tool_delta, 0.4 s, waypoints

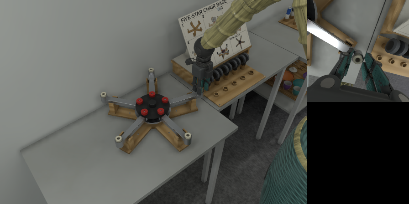R 182 916 996, 1 100 2, 79 -2 61, 34. Camera 1033, -3 71 70, 100 4 0

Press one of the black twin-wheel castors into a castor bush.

R501504481500501500518
